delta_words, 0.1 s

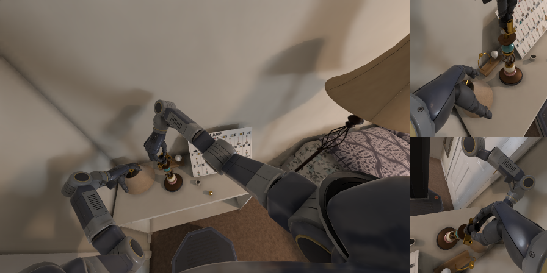R -210 567 342, 0 100 0, -53 0 -85, 17, tips 15 27 125, 24 60 126, 7 60 126, -10 41 66, -22 40 59. L -369 678 276, 21 98 -4, -21 0 -98, 96, tips 14 10 124, 24 -103 125, 6 -104 125, -10 -40 66, -22 -39 60. Base. Camera 901, 0 77 64, 100 0 0

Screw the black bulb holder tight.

R away 1 tipaway 0 close 16t501511498i500498500m499498498r500500499l500500500 L right 0t500499501i500500500m500500501r500500499l501500499 B500500500
